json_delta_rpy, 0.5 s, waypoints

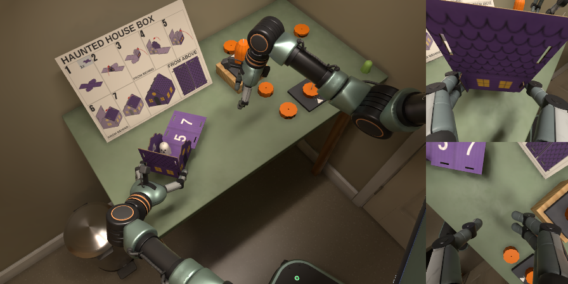R 574 -326 137, 19 13 -97, 49 -87 -2, 50, tips 0 -34 145, 12 33 147, -12 33 147. L 631 -20 101, 23 -82 -53, -95 -31 6, 93, tips 0 52 146, 12 -58 147, -12 -58 147. Base. Camera 274 220 931, 31 -40 -86, -84 -55 -4

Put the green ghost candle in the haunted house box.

{"right": {"position": {"x": -60.0, "y": -109.2, "z": -11.6}, "rotation": {"roll": -3.8, "pitch": 3.3, "yaw": 5.6}, "thumb": {"thumb_x": 0.0, "thumb_y": -0.1, "thumb_z": 0.0}, "index": {"index_x": 0.0, "index_y": 0.3, "index_z": -0.1}, "middle": {"middle_x": 0.0, "middle_y": -0.3, "middle_z": 0.0}}, "left": {"position": {"x": -6.1, "y": -8.0, "z": 1.7}, "rotation": {"roll": -0.2, "pitch": 0.0, "yaw": -1.7}, "grip": 0.62, "thumb": {"thumb_x": 0.0, "thumb_y": -17.5, "thumb_z": -0.4}, "index": {"index_x": 0.0, "index_y": 8.9, "index_z": 0.9}, "middle": {"middle_x": 0.0, "middle_y": 20.0, "middle_z": 1.0}}}
